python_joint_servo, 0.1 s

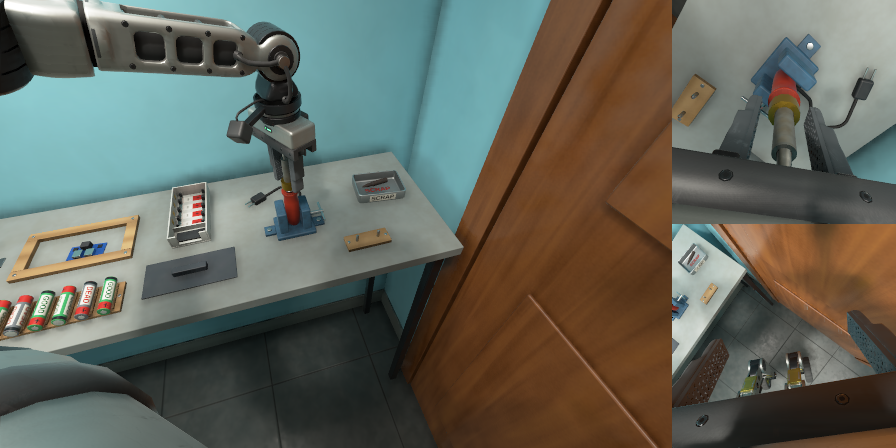R joints 11 140 56 103 -38 98 -129, 253 -190 554, 50 0 -87, 0 -100 0, 110. L joints 106 52 -117 90 -80 76 15, 483 306 127, 0 0 -100, 33 94 0, 40. Torso joints 420. Base. Head 25 46. Camera 113 35 474, 63 30 -72, 43 -90 0
right.servo_j([0.200, 2.444, 0.970, 1.804, -0.660, 1.716, -2.258])
right.gripper.move(0.110)
left.servo_j([1.856, 0.914, -2.041, 1.573, -1.392, 1.334, 0.257])
left.gripper.move(0.040)
torso.move(0.420)
base.move(0.000, 0.000, 0.000)
head.move(0.443, 0.802)

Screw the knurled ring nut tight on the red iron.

right.servo_j([0.200, 2.443, 0.970, 1.806, -0.660, 1.714, -2.257])
left.servo_j([1.870, 0.910, -2.064, 1.573, -1.382, 1.321, 0.783])
